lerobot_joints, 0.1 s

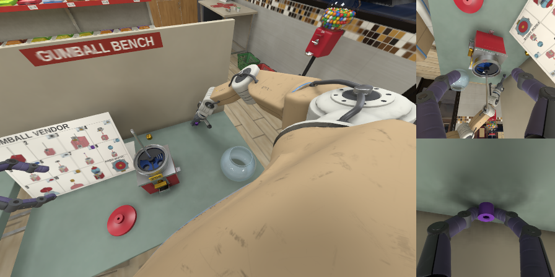R joints 70 35 -120 50 -22 -4 33, 556 -430 17, 47 -6 -88, 13 99 0, 19, tips 0 -18 147, 0 18 147. L joints 106 37 -95 92 -67 29 -28, 429 148 334, -2 -50 -87, 100 -3 -1, 76, tips 0 47 146, 0 -46 147. Torso joints 565. Base. Head -44 53. Camera 72 -53 666, 43 -42 -80, -70 -71 0
{"right_j1.pos": 70.3, "right_j2.pos": 34.5, "right_j3.pos": -120.4, "right_j4.pos": 49.6, "right_j5.pos": -22.2, "right_j6.pos": -4.0, "right_j7.pos": 33.2, "right_grip.pos": 15, "right_thumb_x.pos": 0.0, "right_thumb_y.pos": -17.5, "right_thumb_z.pos": 146.6, "right_index_x.pos": 0.0, "right_index_y.pos": 18.5, "right_index_z.pos": 147.2, "left_j1.pos": 105.7, "left_j2.pos": 36.5, "left_j3.pos": -94.6, "left_j4.pos": 91.8, "left_j5.pos": -67.3, "left_j6.pos": 29.0, "left_j7.pos": -27.7, "left_grip.pos": 60, "left_thumb_x.pos": 0.0, "left_thumb_y.pos": 46.7, "left_thumb_z.pos": 146.1, "left_index_x.pos": 0.0, "left_index_y.pos": -45.7, "left_index_z.pos": 146.6, "t1.pos": 564.7, "forward.pos": 0.0, "left.pos": 0.0, "turn_left.pos": 0.0, "pan.pos": -44.5, "tilt.pos": 53.1}

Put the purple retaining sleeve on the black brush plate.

{"right_j1.pos": 71.3, "right_j2.pos": 35.4, "right_j3.pos": -120.3, "right_j4.pos": 51.5, "right_j5.pos": -22.8, "right_j6.pos": -4.8, "right_j7.pos": 33.3, "right_grip.pos": 2, "right_thumb_x.pos": 0.0, "right_thumb_y.pos": -6.5, "right_thumb_z.pos": 141.7, "right_index_x.pos": 0.0, "right_index_y.pos": -0.2, "right_index_z.pos": 139.4, "left_j1.pos": 105.7, "left_j2.pos": 36.6, "left_j3.pos": -94.6, "left_j4.pos": 91.9, "left_j5.pos": -67.3, "left_j6.pos": 29.0, "left_j7.pos": -27.7, "left_grip.pos": 60, "left_thumb_x.pos": 0.0, "left_thumb_y.pos": 46.9, "left_thumb_z.pos": 146.1, "left_index_x.pos": 0.0, "left_index_y.pos": -46.0, "left_index_z.pos": 146.6, "t1.pos": 564.7, "forward.pos": 0.0, "left.pos": 0.0, "turn_left.pos": 0.0, "pan.pos": -44.4, "tilt.pos": 53.1}
